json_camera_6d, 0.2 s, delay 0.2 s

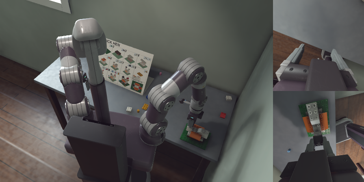R 320 182 1343, 0 66 75, -47 66 -58, 30. L -374 -29 1557, 0 66 75, 97 18 -16, 94. Base. Camera 1252, 0 -66 -75
{"right": {"position": [0.320, 0.182, 1.343], "rotation": [0.882, 0.353, -0.311, -0.471, 0.661, -0.584], "gripper": 0.030}, "left": {"position": [-0.374, -0.029, 1.557], "rotation": [0.237, -0.729, 0.642, 0.971, 0.179, -0.156], "gripper": 0.094}, "base": [0.000, 0.000, 0.000]}

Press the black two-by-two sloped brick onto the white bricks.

{"right": {"position": [0.319, 0.189, 1.354], "rotation": [0.882, 0.354, -0.311, -0.472, 0.660, -0.585], "gripper": 0.021}, "left": {"position": [-0.374, -0.029, 1.557], "rotation": [0.237, -0.730, 0.641, 0.971, 0.179, -0.156], "gripper": 0.094}, "base": [0.000, 0.000, 0.000]}
